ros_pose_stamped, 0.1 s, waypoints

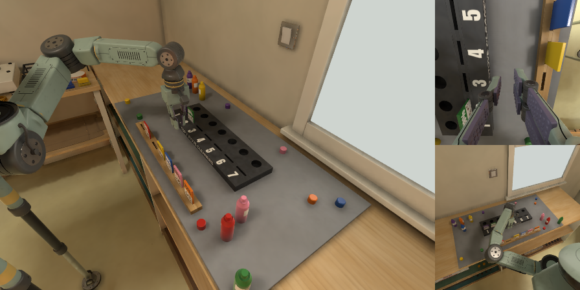R 696 50 136, 1 1 -100, -100 0 -1, 20. Base. Camera 431 -614 606, 43 64 -64, 84 -54 2
pose: {position: {x: 0.6956, y: 0.0496, z: 0.1360}, orientation: {x: -0.706, y: 0.708, z: -0.001, w: 0.005}}
gripper: {position: 0.0200}
base: {forward: 0.0000, left: 0.0000, turn_left: 0.000}

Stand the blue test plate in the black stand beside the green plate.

pose: {position: {x: 0.6420, y: -0.0091, z: 0.1332}, orientation: {x: -0.706, y: 0.708, z: -0.001, w: 0.000}}
base: {forward: 0.0005, left: 0.0007, turn_left: 0.000}
